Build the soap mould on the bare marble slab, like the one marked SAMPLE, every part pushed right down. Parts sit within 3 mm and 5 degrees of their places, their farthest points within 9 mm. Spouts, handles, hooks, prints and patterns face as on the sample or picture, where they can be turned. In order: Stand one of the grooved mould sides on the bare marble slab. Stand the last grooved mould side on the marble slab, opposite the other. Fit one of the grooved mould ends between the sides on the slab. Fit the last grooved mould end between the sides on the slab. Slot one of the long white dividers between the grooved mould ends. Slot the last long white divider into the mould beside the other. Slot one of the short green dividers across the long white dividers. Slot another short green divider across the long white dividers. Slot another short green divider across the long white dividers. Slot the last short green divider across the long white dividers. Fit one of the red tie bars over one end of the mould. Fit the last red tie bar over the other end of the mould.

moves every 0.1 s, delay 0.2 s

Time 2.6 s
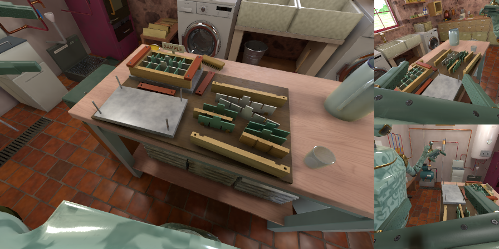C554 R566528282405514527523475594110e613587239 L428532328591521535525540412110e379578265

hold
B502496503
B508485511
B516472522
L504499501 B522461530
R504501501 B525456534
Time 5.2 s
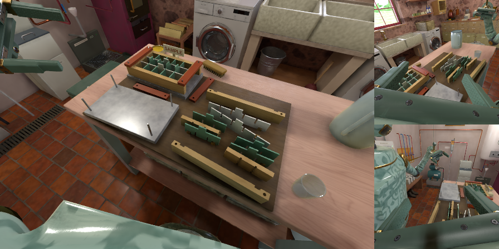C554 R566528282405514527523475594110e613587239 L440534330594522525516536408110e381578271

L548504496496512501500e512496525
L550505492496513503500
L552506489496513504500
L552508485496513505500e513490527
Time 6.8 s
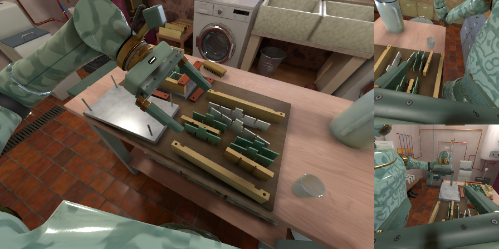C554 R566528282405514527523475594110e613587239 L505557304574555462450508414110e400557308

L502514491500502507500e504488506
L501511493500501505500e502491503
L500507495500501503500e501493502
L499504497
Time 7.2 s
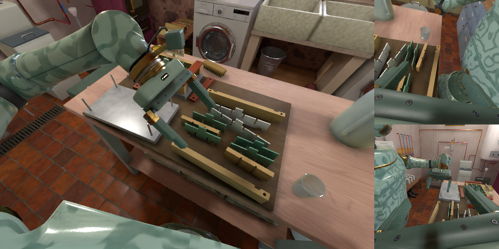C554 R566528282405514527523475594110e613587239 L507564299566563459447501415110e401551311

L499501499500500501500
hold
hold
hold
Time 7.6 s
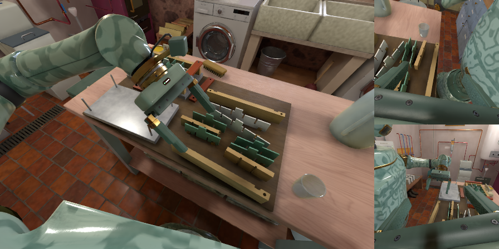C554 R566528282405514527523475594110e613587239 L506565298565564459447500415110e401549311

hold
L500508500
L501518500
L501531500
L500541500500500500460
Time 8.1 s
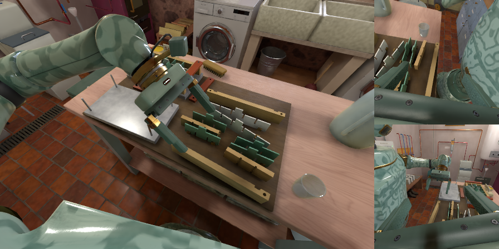C554 R566528282405514527523475594110e613587239 L506567298565564459447500415110e401550311

L500546500500500500460
L500544500500500500460
L500534500500500500464
L499523499
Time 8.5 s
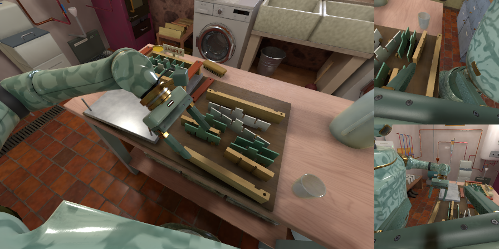C554 R566528282405514527523475594110e613587239 L507582298565564459446499416070e400557309

L499512500
hold
hold
L500499499
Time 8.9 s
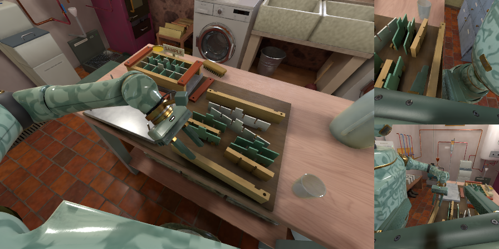C554 R566528282405514527523475594110e613587239 L507593298565564458446499416034e400562307

hold
hold
hold
L500499499
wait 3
L499506500
L498513501
L498519501
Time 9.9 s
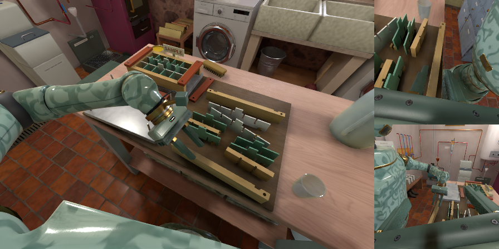C554 R566528282405514527523475594110e613587239 L507593298565564459446499416034e400562307

L499521501501499500500
L500518500
L500512499
L500506499
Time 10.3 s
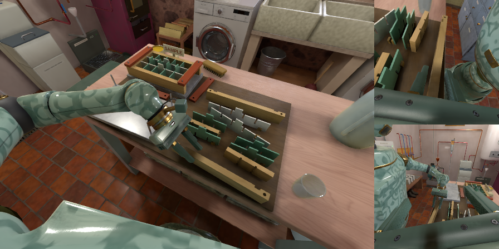C554 R566528282405514527523475594110e613587239 L506600298565564459447500415034e400564305

hold
L500500500
L500500500500500500466
hold
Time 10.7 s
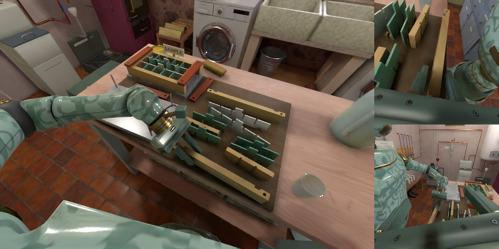C554 R566528282405514527523475594110e613587239 L506604298565564459447500415034e400566304

hold
hold
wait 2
L500492500
L499484500
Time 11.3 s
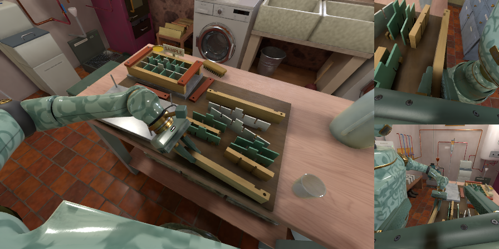C554 R566528282405514527523475594110e613587239 L506604298565564459447500415017e400566304

L496473501
L490464504
L480460510
L470461515500499500500
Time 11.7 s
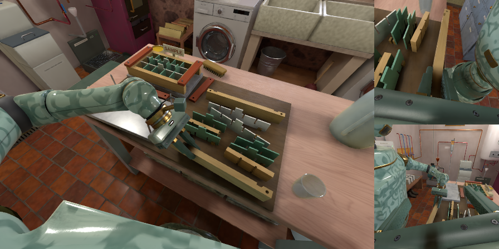C554 R566528282405514527523475594110e613587239 L505596299565565460447500415017e399563305

L461465519500498500500
L457471521499498500500
L454477522499498499500
L453481524500497499500
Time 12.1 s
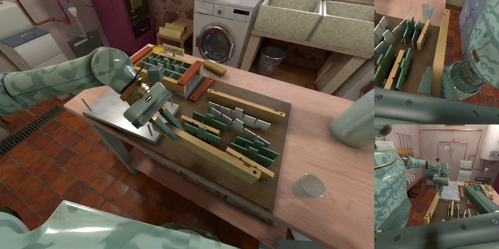C554 R566528282405514527523475594110e613587239 L492581306565565461449500414017e390554302

L452484525500497500500
L451487525500498500500
L450490526500498500500
L450492526500497500500
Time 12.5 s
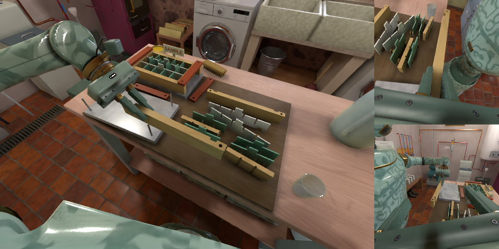C554 R566528282405514527523475594110e613587239 L472573316567564463452500412017e379546293

L450495526500497500500
L449498526500497500500
L449501527500497500500
L450505527
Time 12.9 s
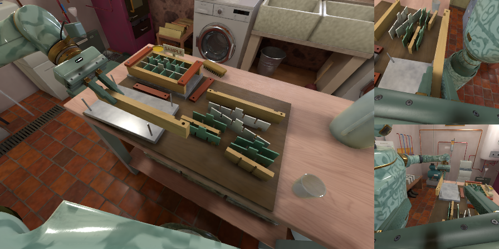C554 R566528282405514527523475594110e613587239 L452570326568564465455500411017e374542286

L453511524500498500500e501498502
L459516521500498500500e502498503
L472518514500498501500
L485518507
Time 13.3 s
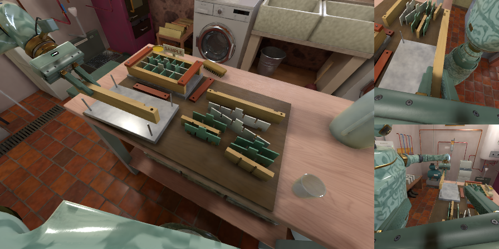C554 R566528282405514527523475594110e613587239 L432573336570564467458500409017e373541284

L495512502
hold
hold
hold
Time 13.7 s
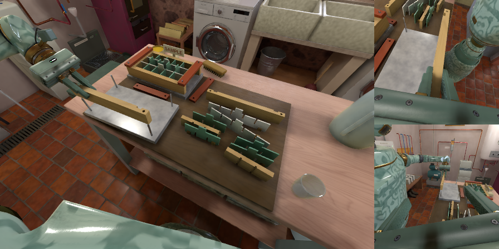C554 R566528282405514527523475594110e613587239 L426579339569565468459500409017e374541285

L499502499500500499500
L499505498499499498500
L499505498
L499505499
L500506499
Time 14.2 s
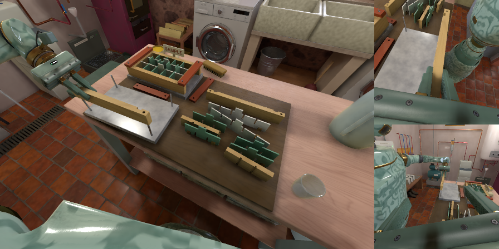C554 R566528282405514527523475594110e613587239 L426581339571563468460500409017e374542285

L500507499
L500508500
L500508500
hold
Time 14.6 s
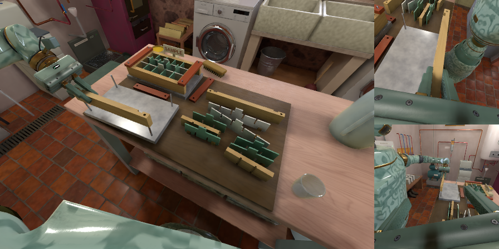C554 R566528282405514527523475594110e613587239 L426583339571563468460499409017e373542285

hold
L500504500
hold
L500504500
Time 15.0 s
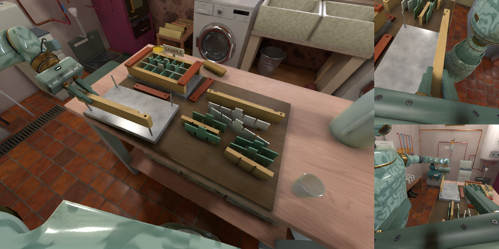C554 R566528282405514527523475594110e613587239 L426585339570564469460500409017e373543285

L500510500
L500519500
L500528500
L500532500
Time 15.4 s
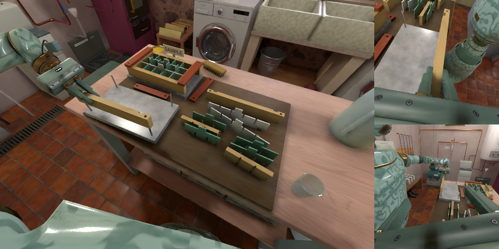C554 R566528282405514527523475594110e613587239 L425586339570564469460500408017e373543286

L500530500
L500526500
L501522499
L502521499
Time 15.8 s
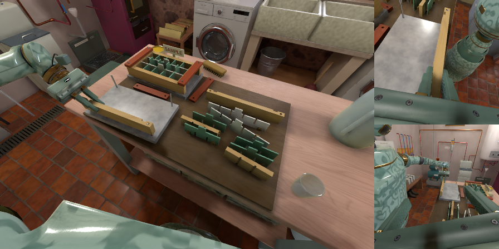C554 R566528282405514527523475594110e613587239 L425595339571563469460500409017e374546286

L502518499
hold
hold
hold
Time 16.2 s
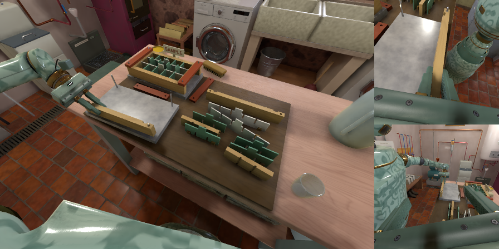C554 R566528282405514527523475594110e613587239 L426598339572562468460500409017e375548287

L501507500
L500503500501500502510
L500502500
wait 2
L500497500500500501500
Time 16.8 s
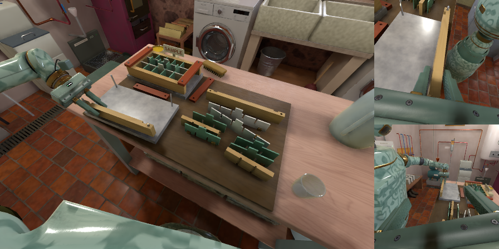C554 R566528282405514527523475594110e613587239 L426598339571563468460500409027e375547286

L499492500
L501485499
L507476496501500501500
L515471493501500503500
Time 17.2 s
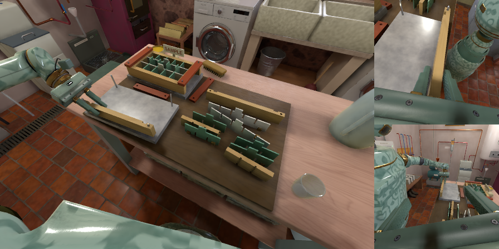C554 R566528282405514527523475594110e613587239 L426597339571563468460499409027e375547286

L526474488502500505500
L536482483503500506500
L542488480503500507500
L543492479503500507500
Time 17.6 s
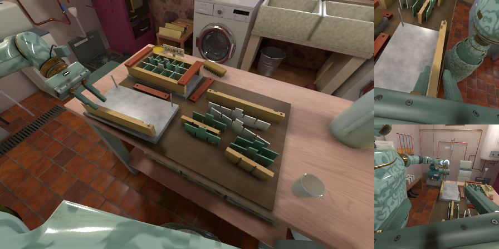C554 R566528282405514527523475594110e613587239 L432587336568567470460499409027e373543284

L544496480503500507500
L544501480503500507500
L540505481503500507500
L534508484503500505500e510504514
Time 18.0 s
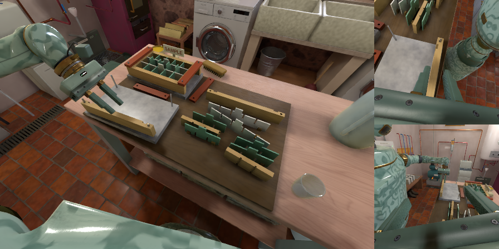C554 R566528282405514527523475594110e613587239 L449583328560575473460499408027e373543285

L523511489502500503500
L513511494501500502500
L505508497
hold
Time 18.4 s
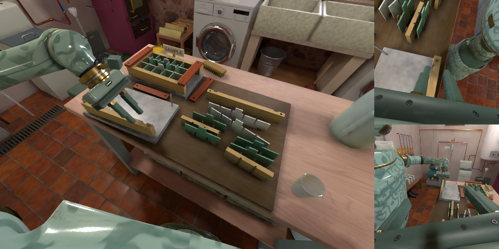C554 R566528282405514527523475594110e613587239 L463587322554581476460500409027e377545290

hold
L499499500500500500473
hold
hold
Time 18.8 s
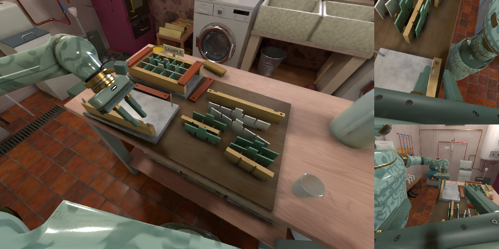C554 R566528282405514527523475594110e613587239 L465589321553581476460499409027e378546291

L500500499
L500501499
L500505499
L500510500
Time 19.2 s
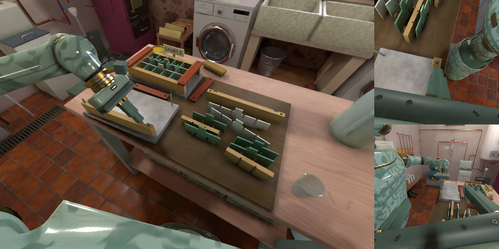C554 R566528282405514527523475594110e613587239 L465589321553581476460499409000e378546291

L501512500
L501512500
L501515499
L501515499
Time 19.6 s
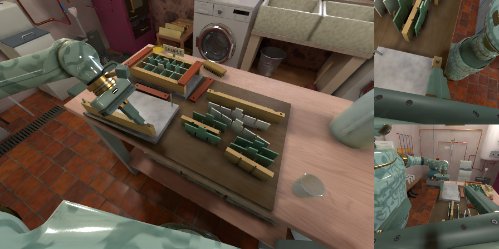C554 R566528282405514527523475594110e613587239 L465591321553581476460499409000e378547291

L501513499
hold
hold
L500507500
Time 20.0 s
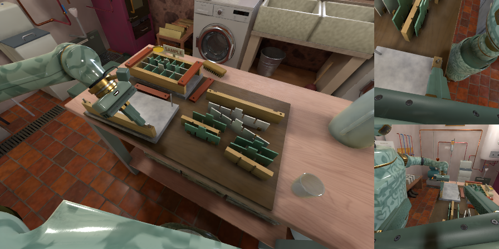C554 R566528282405514527523475594110e613587239 L465593322554581477460500409000e378547291

L500501500
L500500500
L500499500
L500493500
L500486500
